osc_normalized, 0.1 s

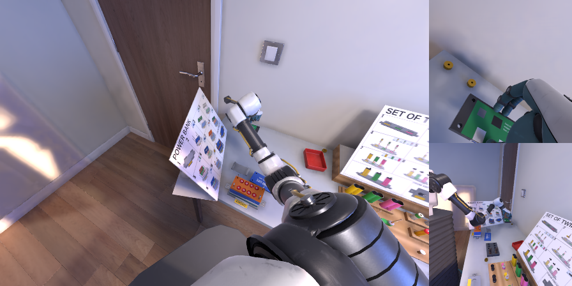R 494 -519 104, 1 -1 -100, 49 -87 1, 41, tips 14 19 124, 24 73 125, 6 76 125, -10 43 56, -22 42 51. Base. Head -32 47. Camera 76 -48 646, 55 -36 -75, -53 -85 2

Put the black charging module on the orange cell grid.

[-0.018, 0.072, 0.003, 0.000, 0.000, 0.000, 0.45, 0.000, 0.000, 0.000, 0.000, 0.000, 0.000, 0.000, 0.000, 0.000, 0.000, 0.000, 0.000, 0.000, 0.000, 0.000, 0.000, 0.000, 0.000, 0.000, 0.000]
